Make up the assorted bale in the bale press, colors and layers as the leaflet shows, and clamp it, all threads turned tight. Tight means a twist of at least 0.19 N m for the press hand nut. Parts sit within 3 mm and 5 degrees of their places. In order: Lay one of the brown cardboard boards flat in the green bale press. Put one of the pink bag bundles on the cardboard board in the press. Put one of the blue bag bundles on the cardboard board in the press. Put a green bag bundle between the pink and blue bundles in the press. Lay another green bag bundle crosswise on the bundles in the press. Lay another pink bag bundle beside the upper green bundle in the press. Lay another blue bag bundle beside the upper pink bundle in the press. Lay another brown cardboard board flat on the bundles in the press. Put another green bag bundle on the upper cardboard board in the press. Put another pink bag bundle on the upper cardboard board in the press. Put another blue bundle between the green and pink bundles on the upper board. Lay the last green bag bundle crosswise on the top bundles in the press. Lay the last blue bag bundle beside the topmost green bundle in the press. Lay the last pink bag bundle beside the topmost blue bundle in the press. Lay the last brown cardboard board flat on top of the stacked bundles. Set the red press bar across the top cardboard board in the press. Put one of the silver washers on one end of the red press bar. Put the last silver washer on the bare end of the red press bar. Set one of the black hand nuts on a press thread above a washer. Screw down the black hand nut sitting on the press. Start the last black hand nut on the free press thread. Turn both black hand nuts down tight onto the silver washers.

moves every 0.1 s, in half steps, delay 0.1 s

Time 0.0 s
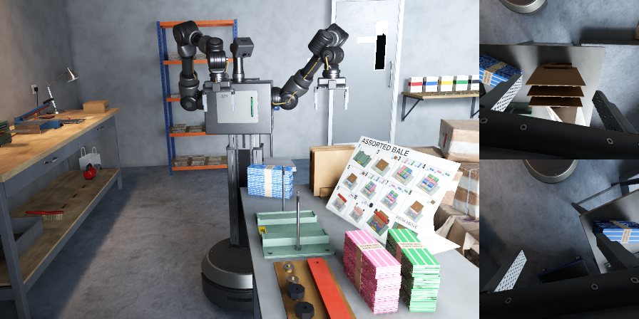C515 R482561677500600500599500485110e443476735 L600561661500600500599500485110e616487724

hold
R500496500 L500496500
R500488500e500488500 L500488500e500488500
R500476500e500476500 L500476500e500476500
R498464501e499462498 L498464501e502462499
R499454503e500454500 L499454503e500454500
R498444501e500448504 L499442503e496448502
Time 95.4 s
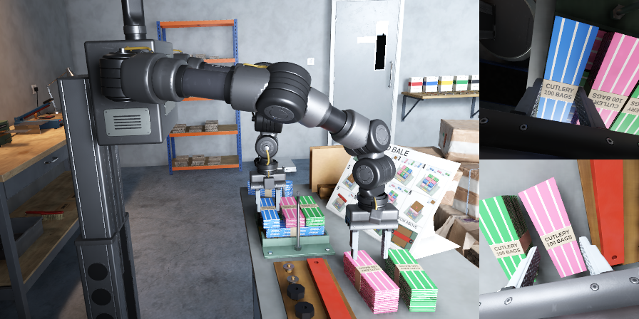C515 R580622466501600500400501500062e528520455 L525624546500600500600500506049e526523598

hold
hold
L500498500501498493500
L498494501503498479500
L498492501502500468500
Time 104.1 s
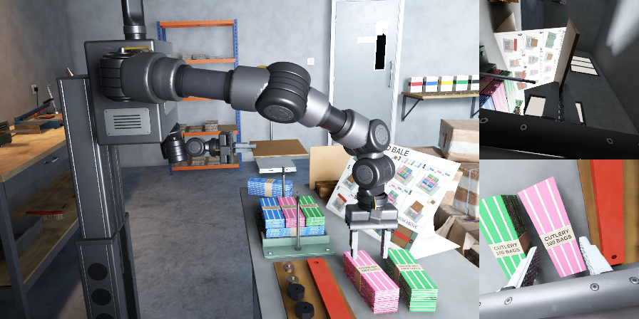C515 R580622466501600500400501500062e528520455 L517583592599500487500400497003e430594659

L505522375e508544373
L508522376500502500500e514532379
L506522377e513524382
L507524378e508516386
L504548400e506508412
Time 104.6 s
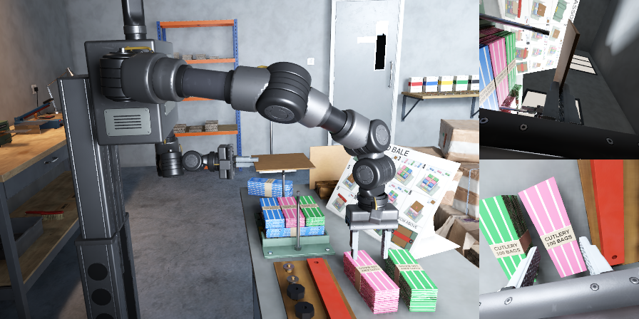C515 R580622466501600500400501500062e528520455 L519588562599500487500400500003e431604628

L503578429e503502447
L502606463
L501616488
L498602501
L498580501
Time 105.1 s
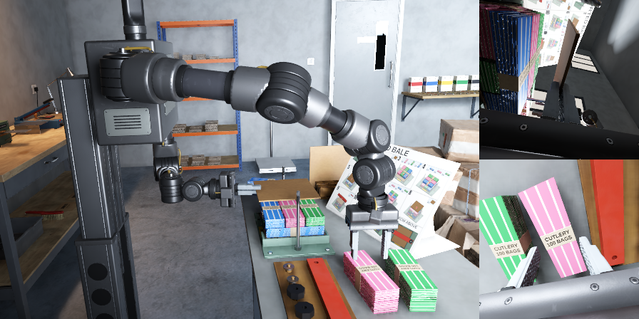C515 R580622466501600500400501500062e528520455 L519609549599499486499400500003e431605616

L498544501
L500520500
hold
hold
hold
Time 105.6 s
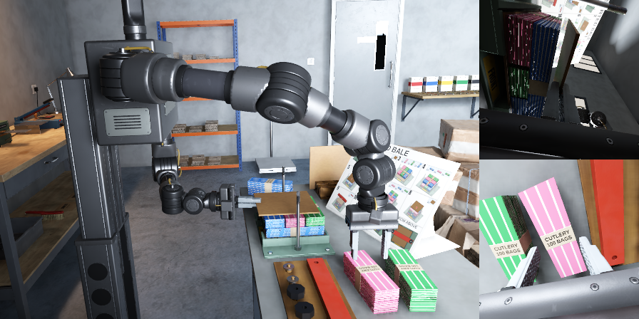C515 R580622466501600500400501500062e528520455 L519618549599500486500400500003e430605614

hold
L496506497
L496516496
L496520497
L499518498
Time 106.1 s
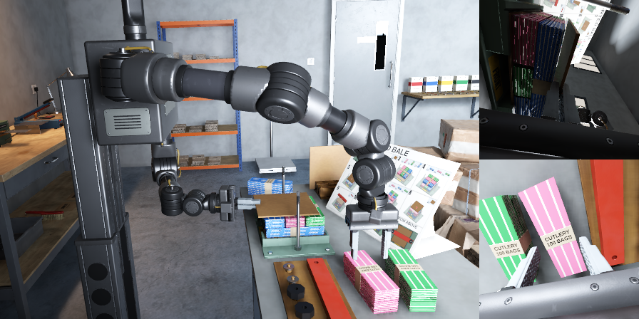C515 R580622466500600500400500500062e528520455 L519619549599500486500400500003e429605614

L500510500
hold
hold
L500500500500498500510
hold
hold
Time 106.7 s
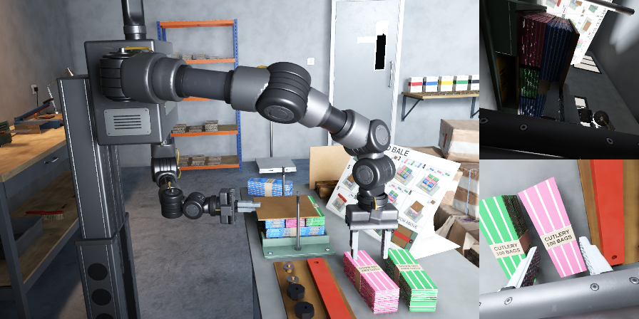C515 R580622466501600500400501500062e528520455 L519621548599500487500400500003e429605613

hold
L498500501
L482498500
L466498499
L461498497
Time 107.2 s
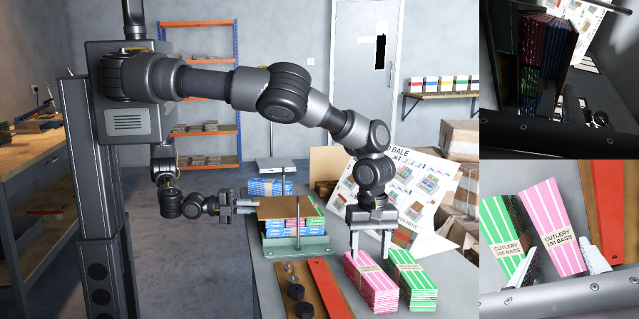C515 R580622466500600500400500500062e528520455 L517621548599500487500400500013e428605612

L467498496500498500500
L480492492500486500500
L494490487500474500500e467490416
L502488486500472500500e472486407
L505490488500478500500
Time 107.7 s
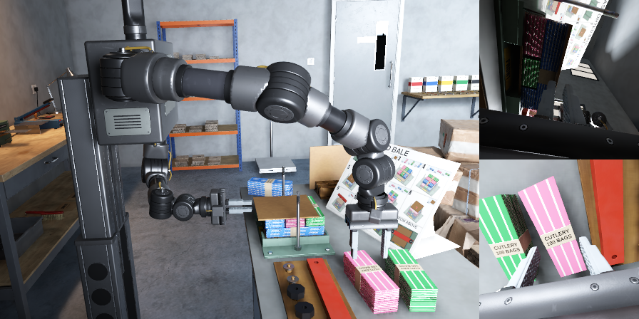C515 R580622466500600500400500500062e528520455 L512620547600500498500400500013e422604606

L513494496500488500500
L521498503500494500500
L530500505
L533500504e531504500
L529500499e530504503
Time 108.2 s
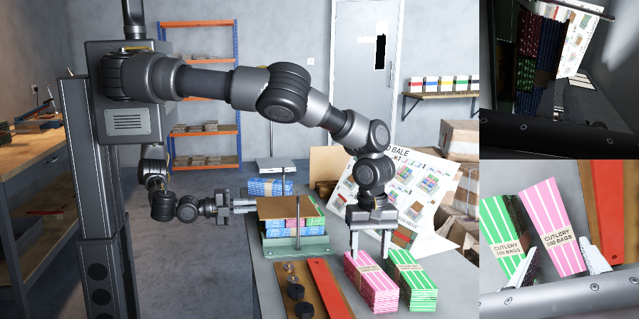C515 R580622466501600500400501500062e528520455 L516619546600500506500400500013e422603596

L520500499
hold
hold
hold
hold
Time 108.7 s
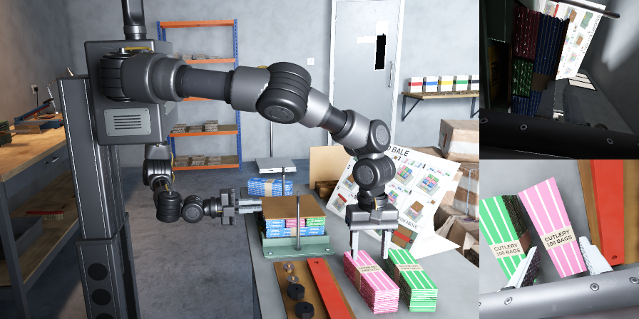C515 R580622466501600500400501500062e528520455 L519619546600500506500400500013e426603596

L500500500
L495494503500506500500
L483484506499516498500e480506550
L483470520496536493500e486512616
L495456534493560486500
